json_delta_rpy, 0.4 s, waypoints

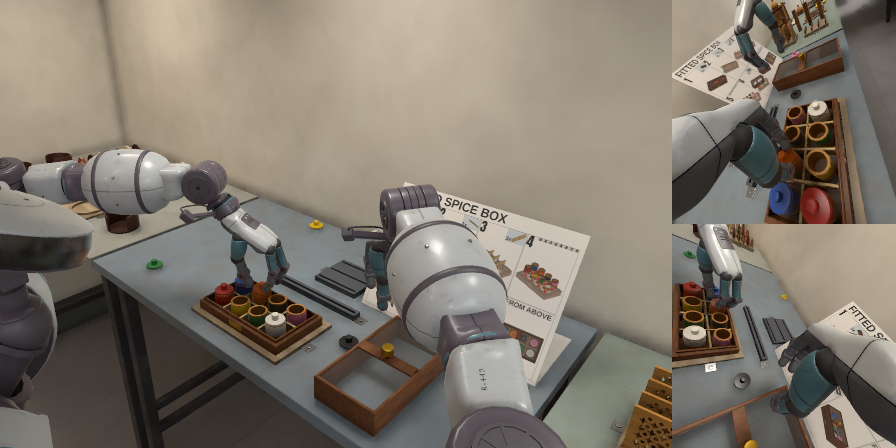R 773 110 944, 0 0 -100, 45 89 1, 52, tips 21 22 154, 34 94 155, 9 94 155. L 622 365 876, 0 1 -100, -74 67 1, 24, tips 21 -35 153, 30 -79 154, 6 -81 154. Base. Camera 238 -608 1511, 47 77 -43, 86 -51 1

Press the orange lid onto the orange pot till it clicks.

{"right": {"position": {"x": -0.1, "y": -0.2, "z": -0.1}, "thumb": {"thumb_x": 0.1, "thumb_y": 0.0, "thumb_z": 0.0}, "index": {"index_x": 0.0, "index_y": -0.2, "index_z": 0.0}, "middle": {"middle_x": 0.0, "middle_y": -0.3, "middle_z": 0.0}}, "left": {"position": {"x": 5.3, "y": 5.2, "z": 20.3}, "grip": 0.21, "thumb": {"thumb_x": 0.0, "thumb_y": -0.1, "thumb_z": 0.0}, "index": {"index_x": 0.0, "index_y": -0.3, "index_z": 0.1}, "middle": {"middle_x": 0.0, "middle_y": -0.1, "middle_z": -0.1}}, "base": {"forward": -0.2, "left": 0.0, "turn_left": 0.0}}
